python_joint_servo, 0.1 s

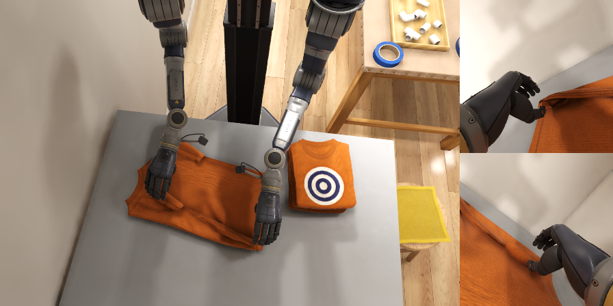R joints -18 -22 8 94 -102 -17 107, 464 -206 834, 64 -10 -76, 76 -4 65, 36, tips 15 21 125, 21 72 126, 4 72 125, -12 73 122, -27 74 109. L joints -13 -1 -3 78 -91 -14 101, 561 103 830, 65 -10 -76, -76 -6 -65, 36, tips 15 -21 124, 21 -72 125, 4 -72 125, -13 -72 122, -27 -74 109. Torso joints 639. Base. Camera 739 56 1890, -38 -6 -92, -13 99 -1
right.servo_j([-0.320, -0.386, 0.133, 1.648, -1.787, -0.294, 1.865])
right.gripper.move(0.036)
right.move_thumb(0.015, 0.021, 0.125)
right.move_index(0.021, 0.072, 0.126)
right.move_middle(0.004, 0.072, 0.125)
right.move_ring(-0.012, 0.073, 0.122)
right.move_little(-0.027, 0.074, 0.109)
left.servo_j([-0.230, -0.020, -0.061, 1.364, -1.596, -0.240, 1.768])
left.gripper.move(0.036)
left.move_thumb(0.015, -0.021, 0.124)
left.move_index(0.021, -0.072, 0.125)
left.move_middle(0.004, -0.072, 0.125)
left.move_ring(-0.013, -0.072, 0.122)
left.move_little(-0.027, -0.074, 0.109)
torso.move(0.639)
base.move(0.000, 0.000, 0.000)

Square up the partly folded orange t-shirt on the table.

right.servo_j([-0.179, -0.407, 0.050, 1.733, -1.458, -0.239, 1.496])
right.move_middle(0.004, 0.072, 0.126)
right.move_ring(-0.012, 0.073, 0.121)
left.servo_j([-0.224, -0.014, -0.059, 1.405, -1.224, -0.237, 1.382])
left.move_thumb(0.015, -0.022, 0.124)
left.move_ring(-0.013, -0.072, 0.123)
